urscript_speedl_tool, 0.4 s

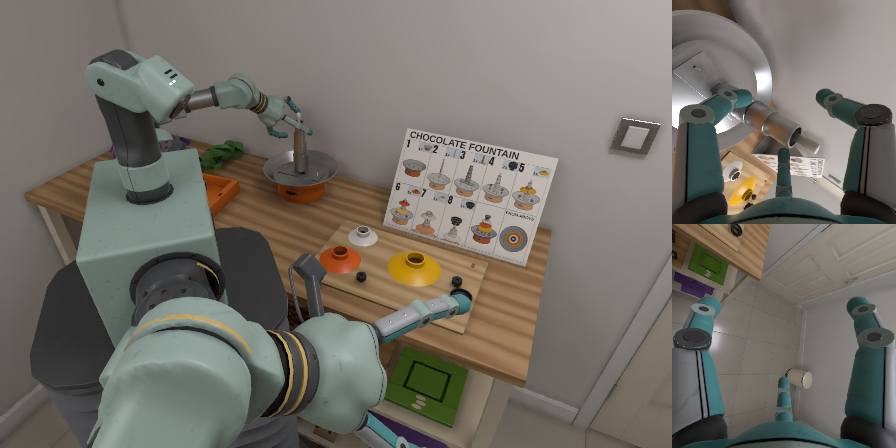R 72 373 270, 69 57 44, 70 -36 -62, 142, tips 0 -82 147, 71 41 147, -71 41 147. L -128 581 1320, 58 64 50, 8 -66 75, 94, tips 0 49 147, 41 -24 146, -60 -35 147. Camera 820, 0 59 81, 100 0 0

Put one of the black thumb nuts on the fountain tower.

speedl(in_tool([0.001, 0.000, 0.001, 0.00, 0.00, 0.00]), a=5) # right
rq_move(0) # right
set_thumb([0.000, 0.000, 0.000]) # right
set_index([0.000, 0.000, 0.000]) # right
set_middle([0.000, 0.000, 0.000]) # right
speedl(in_tool([0.014, -0.021, -0.063, 0.00, 0.00, 0.00]), a=5) # left
rq_move(96) # left
set_thumb([0.000, 0.000, 0.000]) # left
set_index([0.000, 0.000, 0.000]) # left
set_middle([0.018, 0.010, -0.001]) # left
